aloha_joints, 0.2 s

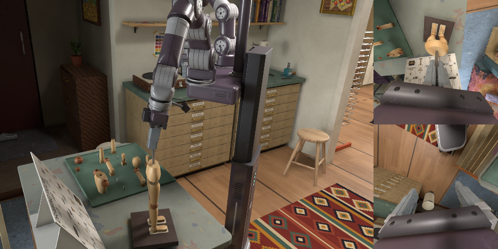R joints 20 6 31 124 0 19 -20, 305 -276 359, 0 0 -100, 0 100 0, 94. L joints 95 36 13 93 16 33 -73, 51 640 353, 14 10 -98, -58 82 0, 8. Torso joints 977. Base. Camera -376 1427 799, 34 -86 -39, -92 -38 4
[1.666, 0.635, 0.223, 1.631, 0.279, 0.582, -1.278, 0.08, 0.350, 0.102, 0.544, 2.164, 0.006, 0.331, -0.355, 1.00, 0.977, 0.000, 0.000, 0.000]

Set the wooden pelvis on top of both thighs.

[1.665, 0.646, 0.228, 1.625, 0.284, 0.575, -1.283, 0.00, 0.350, 0.102, 0.544, 2.164, 0.006, 0.331, -0.355, 1.00, 0.977, 0.000, 0.000, 0.000]
